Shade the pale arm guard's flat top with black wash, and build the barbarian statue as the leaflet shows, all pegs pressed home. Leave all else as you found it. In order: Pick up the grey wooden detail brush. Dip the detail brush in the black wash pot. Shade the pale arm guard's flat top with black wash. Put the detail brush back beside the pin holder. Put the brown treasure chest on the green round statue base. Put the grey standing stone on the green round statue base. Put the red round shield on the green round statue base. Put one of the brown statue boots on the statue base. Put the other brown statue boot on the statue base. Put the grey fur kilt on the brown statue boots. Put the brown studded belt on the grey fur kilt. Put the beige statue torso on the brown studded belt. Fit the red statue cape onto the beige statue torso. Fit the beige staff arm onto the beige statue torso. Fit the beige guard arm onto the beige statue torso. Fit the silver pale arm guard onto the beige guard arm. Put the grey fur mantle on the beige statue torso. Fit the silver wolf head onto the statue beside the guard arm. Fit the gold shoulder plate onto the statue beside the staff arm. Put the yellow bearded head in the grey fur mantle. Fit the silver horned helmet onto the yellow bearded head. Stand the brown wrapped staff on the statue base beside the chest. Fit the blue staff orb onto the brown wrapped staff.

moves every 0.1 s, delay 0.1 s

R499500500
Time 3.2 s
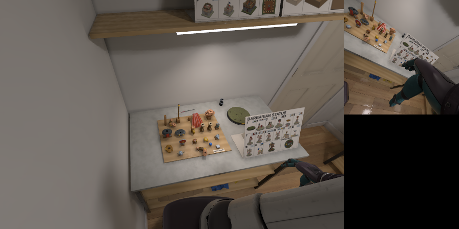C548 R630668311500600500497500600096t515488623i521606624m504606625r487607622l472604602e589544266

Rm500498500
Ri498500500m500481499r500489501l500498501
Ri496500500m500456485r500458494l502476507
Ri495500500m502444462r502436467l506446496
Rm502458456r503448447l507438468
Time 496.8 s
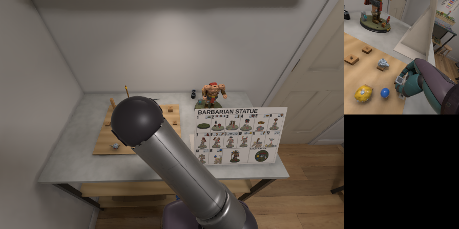C548 R492680358499596527600500504010t515528624i515563626m506543574r490540566l479539560e484556298

Rt501506499i501493498m500500499r500500499l500500499
Rt501512497i501488496m500500497r500500497l500500497
Rt502517495i503484494
Rm500500497r500500497l501500497
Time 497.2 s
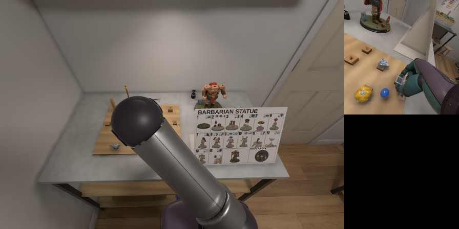C548 R492680358499596527600500504008t515529624i515562625m506544572r490540563l479539557e484556298

Rt502518495i503483494m500500497r500500497l501501498
Rt502517495m500500497l501501498
Rm500500497r500500497l500501498
R501496499m500500497l500500498
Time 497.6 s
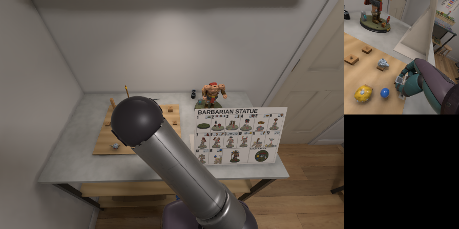C548 R492680358499596527600500504008t515529624i516561625m506544568r490540561l479540555e484556298

R501490499m500500497r500501497l500500498
R501478499
R501465500m500500497r500501498l500501498
R503451501500499500500
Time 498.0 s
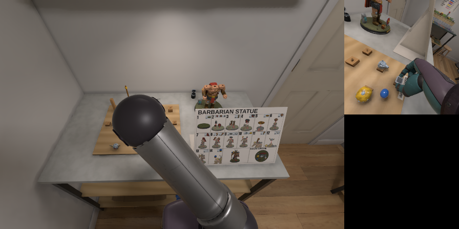C548 R492674358499596527600500504008t515529624i516561625m506544565r490541558l479540552e487552296

R506441503t503517495m500501498r499501498
R510434505500498499500
R513432509
R518433513500498500500
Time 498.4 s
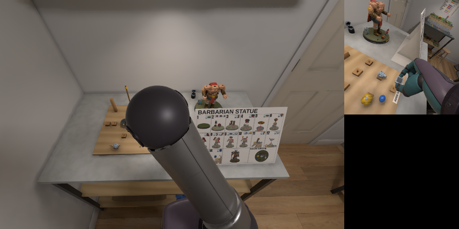C548 R494653360499596527600499506009t516529624i516561625m506545563r490542556l478541551e498542288

R523435517
R530439521500499500500
R535444525500498499500
R540450530
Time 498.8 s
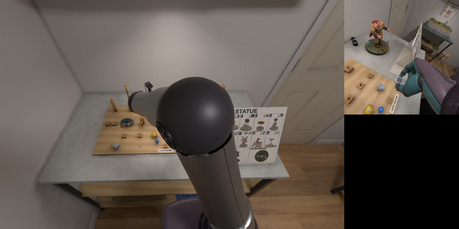C548 R504631368498596526600499508009t516529624i516561625m506545563r490542556l478541551e510535283

R545456533501498500500
R548462536
R551467538501498500500
R553473539
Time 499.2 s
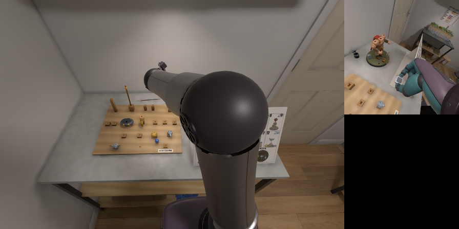C548 R517619379498596527600500510009t516529624i516561625m506545563r490542556l478541551e516533283

R555478540
R556482541500498500500
R556485542
R557485542501498500500
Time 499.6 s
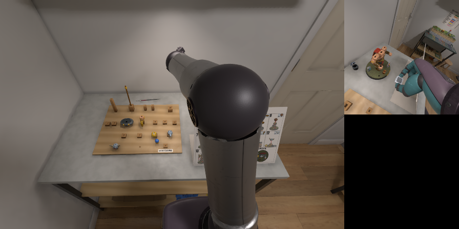C548 R535613393497597526599500512009t516529624i516561625m506545563r490542556l478541551e519534290

R557486541
R556485541501498499500
R556485541
R556487542501498500500
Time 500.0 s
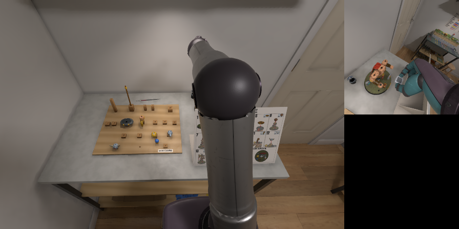C548 R554608407497597526599499514009t516529624i516561625m506545563r490542556l478541551e522538301

R557490542501498500500
R554502539
R548520535501498500500
R535540526
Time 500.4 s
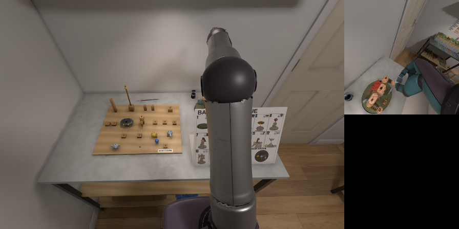C548 R572608421496597526599499516009t516529624i516561625m506545563r490542556l478541551e528545314

R522556516501498500500e509521526
R510562506e503518520
R504562501
R500552499500499499500
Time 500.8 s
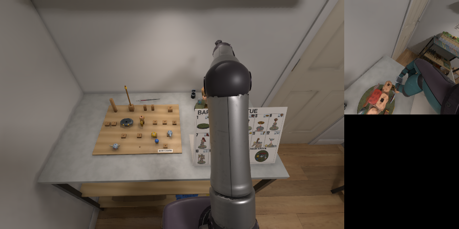C548 R574629426496596526598499518009t516529624i516561625m506545563r490542556l478541551e527554323

R500540499
R500526498500499500500t503518495i502484495r500501500l500501500
R500516498
R500508499
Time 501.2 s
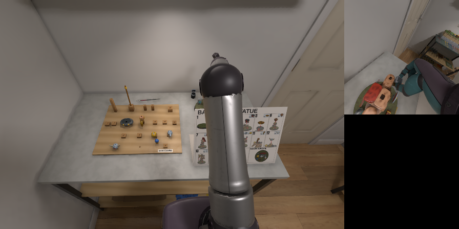C548 R574640426496596526598499519006t517531624i516561625m506545563r490542556l478542551e526557326

hold
hold
hold
R501499496
R501499493
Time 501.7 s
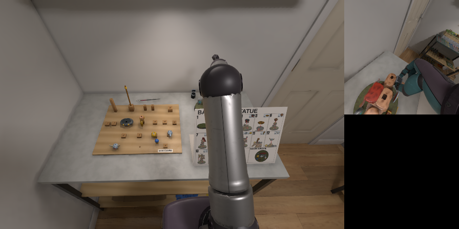C548 R574641426496596526598499519008t517531624i516562626m506545563r490543556l478542551e526557326

R502498491t500516495i502482494
R502498491
R502499493
R501500494
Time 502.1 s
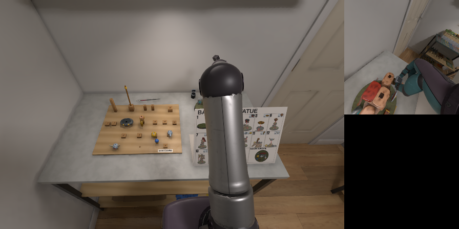C548 R574641423496596526598499519008t517531624i515562626m507545563r490543556l478542551e526555325

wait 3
R501499499
hold
hold
R500499500499500499500
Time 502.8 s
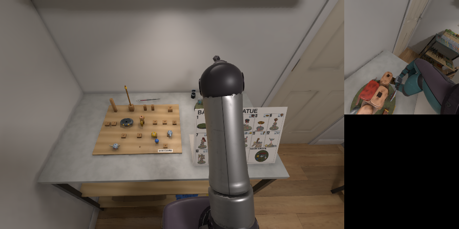C548 R574641423496596526598499519008t517531624i515562626m507545563r490543556l478542551e526555324

R500499501496500498500
R499500502492499497500
R499500504488499496500
R499501505486499495500
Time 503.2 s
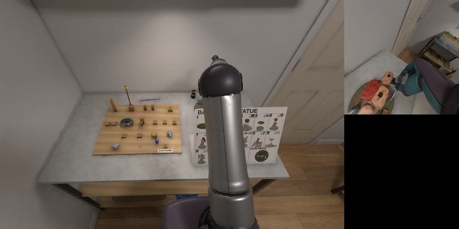C548 R577639422499598519598498519008t517531624i515562626m507545563r490543556l478542551e529556325

R500500505486499494500
R500501504489499495500
R500501503492499497500t499516494i503482493
R499501503
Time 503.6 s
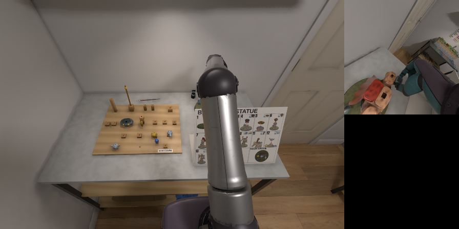C548 R574641425504600505598495521008t516530624i515562626m507545563r490543556l478542551e526563331

R500501503
R500501502
hold
Rt503518495i503484494
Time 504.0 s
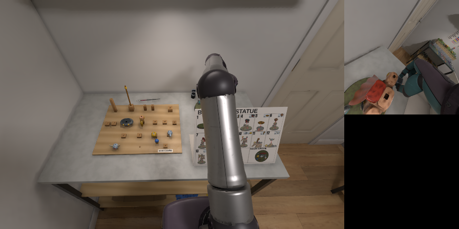C548 R574642426505600503597495522008t514529624i515561625m507545563r490543556l478542551e526565333

hold
hold
R500500500500502500500
R500500500500504501500
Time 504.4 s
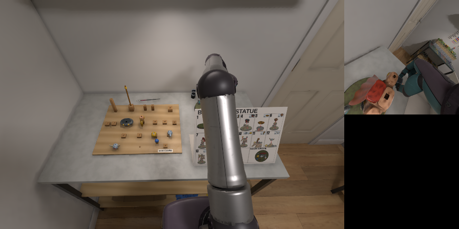C548 R574642426505600503598495521008t515530624i516561625m507545563r490543556l478542551e526565333

R500501500499505501500
R501500500499506502500
R501500500
R501500500500504501500
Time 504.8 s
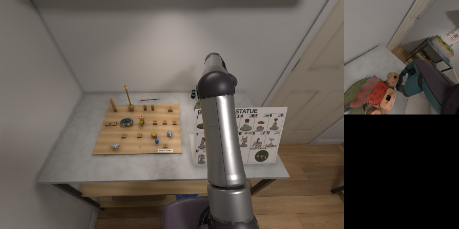C548 R574642426503600502599497515008t515530624i516561625m507545563r490543556l478542551e527567334

hold
hold
hold
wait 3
R501500499t504518495
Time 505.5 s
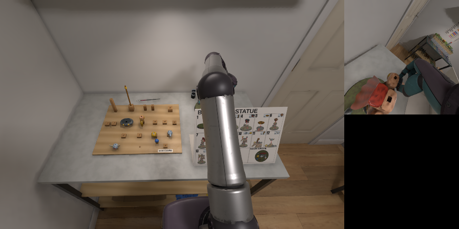C548 R574642426503600502599497513008t515530624i516561625m507545563r490543556l478542551e527568335

R501501499
R501502499
R501502499
R501502499
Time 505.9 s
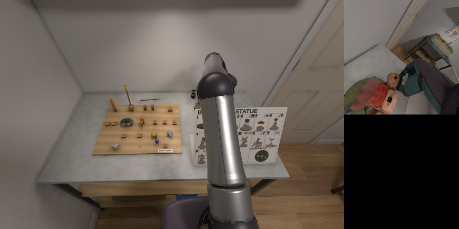C548 R574643426503600502599497513008t516530624i516561625m507545563r490543556l478542551e527568335

hold
R501501499
hold
hold
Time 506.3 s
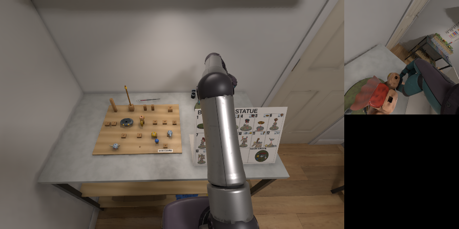C548 R574643427503600502599497513008t516530624i516562625m507545563r490543556l478542551e527568335

hold
hold
R500499498
hold
R500499497
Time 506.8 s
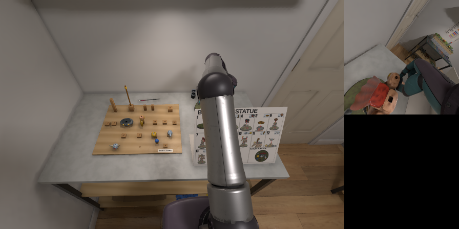C548 R574643426503600502599497513008t516530624i516562625m507545563r490543556l478542551e527568335

hold
hold
hold
R500500499
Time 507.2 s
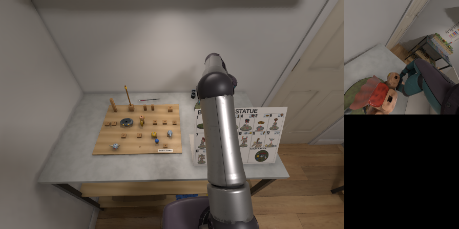C548 R574643426503600502599497513008t517530624i516562625m507545563r490543556l478542551e527568335

R500501499
hold
R500502499t501517494
hold
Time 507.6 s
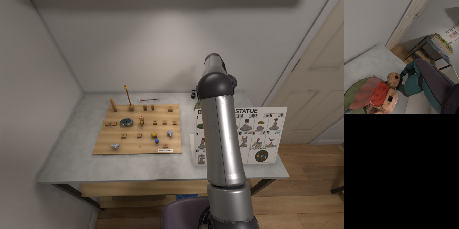C548 R574644426503600502599497513008t517530624i516562625m507545563r490543556l478542551e527568335

R500502499
hold
hold
R501500499
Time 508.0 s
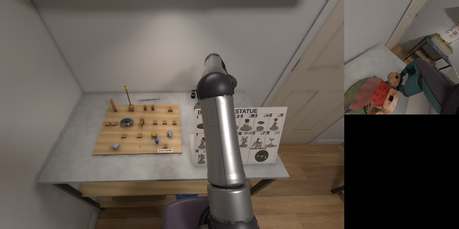C548 R577642425503600502599497513008t516530624i516562625m507545563r490543556l478542551e530566334

R501498499
hold
R500498500
R500498501
hold
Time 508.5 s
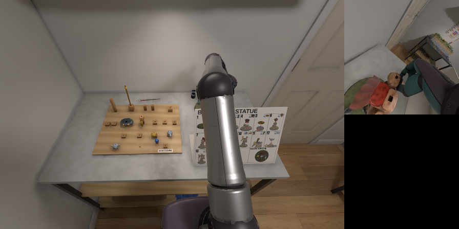C548 R574643426503600502599497513008t516530624i516562625m507545563r490543556l478542551e527568335

hold
R501501499
hold
R501502498
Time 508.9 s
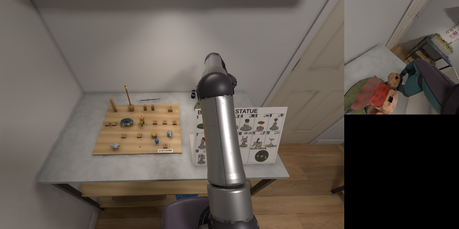C548 R574643427503600502599497513008t516530624i516562625m507545563r490543556l478542551e527568335

R501502498
hold
R500502499
hold
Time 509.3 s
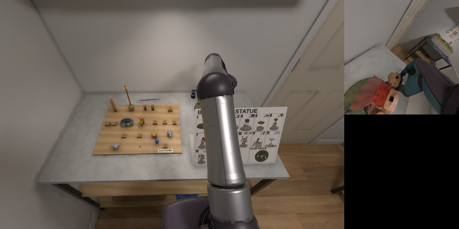C548 R574644426503600502599497513008t516530624i516562625m507545563r490543556l478542551e527568335

hold
hold
hold
R500498499
R500495498
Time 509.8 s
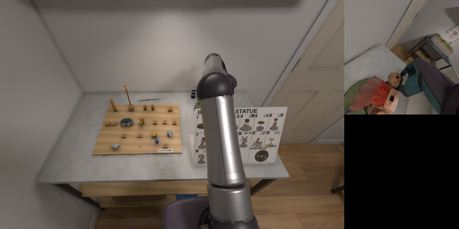C548 R577642425503600502599497513008t516530624i516562625m507545563r490543556l478542551e530567334

R500492496
R501490494
R501490494
R501492495
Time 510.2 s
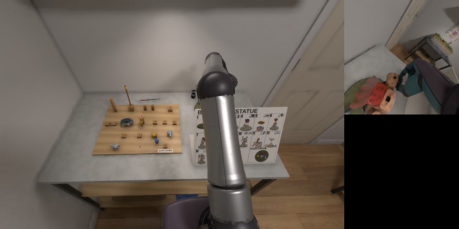C548 R574641425503600502599497513008t516530624i516562625m507545563r490543556l478542551e527566334

hold
hold
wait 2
Re495503502
Re486506503
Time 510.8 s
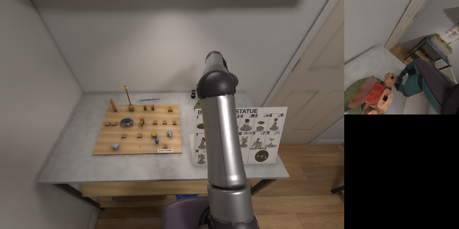C548 R574640425503600502599497513008t516530624i516562625m507545563r490543556l478542551e526566333

Re479510504
Re476513505
Re476515505
Re477516505
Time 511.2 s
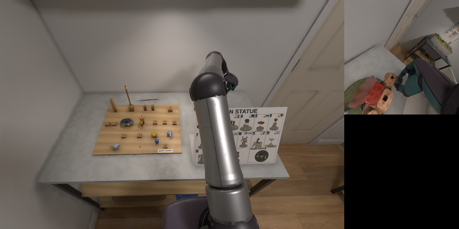C548 R574641425503600502599497513008t516530624i516562625m507545563r490543556l478542551e519569335

Re478518505
Re479519506
Re481519505
hold
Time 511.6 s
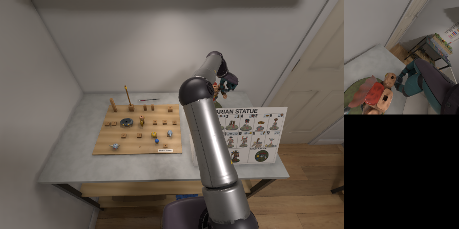C548 R574640425503600502599497513008t516530624i516562625m507545563r490543556l478542551e512575336

hold
hold
hold
R501502500
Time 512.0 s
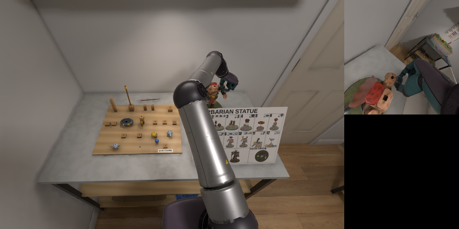C548 R574640425503600502599497513008t516530624i516562625m507545563r490543556l478542551e510576336

R500504501
R500505501
R500505500
hold
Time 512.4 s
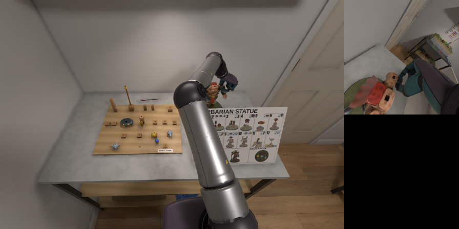C548 R574642425503600502599497513008t516530624i516562625m507545563r490543556l478542551e510577337

hold
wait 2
R500500500
R500501500
hold
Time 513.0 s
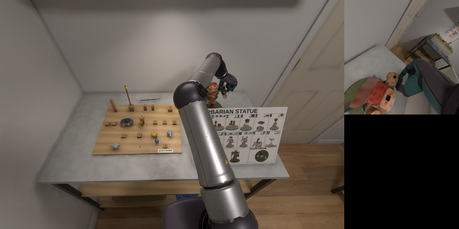C548 R574643426503600502599497513008t516530624i516562625m507545563r490543556l478542551e510577337

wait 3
R501500499
R500501499
hold
R500502499
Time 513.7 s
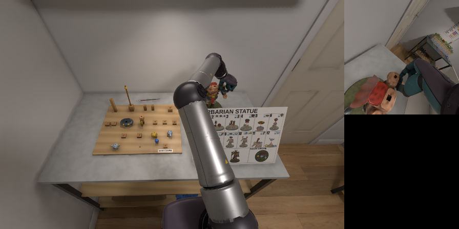C548 R574643426503600502599497513008t516530624i516562625m507545563r490543556l478542551e510578337

hold
R501502498
hold
hold
